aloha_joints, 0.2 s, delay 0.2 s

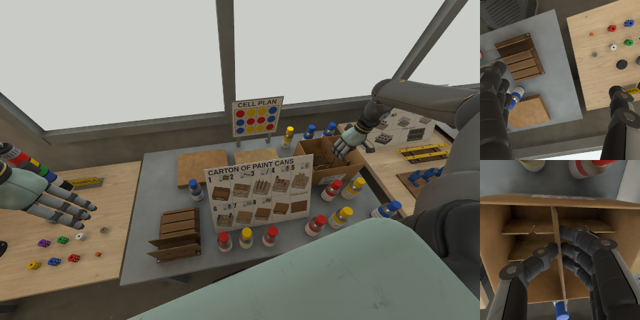R joints 94 71 -124 62 -65 23 -4, 457 -626 174, 0 14 -99, 3 99 14, 0, tips 0 -10 144, 23 6 147, 0 7 146, -23 7 146. L joints 135 60 -130 121 -80 18 24, 440 339 375, -1 0 -100, 50 86 -1, 126, tips 0 76 145, 23 -74 147, 0 -74 147, -23 -74 147. Torso joints 864. Base. Camera 125 -26 803, 57 -21 -79, -34 -94 0
[2.353, 1.046, -2.273, 2.104, -1.393, 0.321, 0.425, 1.00, 0.000, 0.076, 0.145, 0.023, -0.074, 0.147, 0.000, -0.074, 0.147, -0.023, -0.074, 0.147, 1.647, 1.231, -2.156, 1.086, -1.133, 0.394, -0.069, 0.00, 0.000, -0.010, 0.144, 0.023, 0.006, 0.147, 0.000, 0.007, 0.146, -0.023, 0.007, 0.146, 0.864, 0.000, 0.000, 0.000]

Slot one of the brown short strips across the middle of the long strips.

[2.353, 1.046, -2.273, 2.105, -1.393, 0.321, 0.425, 1.00, 0.000, 0.076, 0.145, 0.023, -0.074, 0.147, 0.000, -0.074, 0.147, -0.023, -0.074, 0.147, 1.640, 1.249, -2.129, 1.121, -1.131, 0.370, 0.020, 0.00, 0.000, -0.003, 0.141, 0.023, 0.002, 0.145, 0.000, 0.003, 0.145, -0.023, 0.002, 0.145, 0.864, 0.000, 0.000, 0.000]
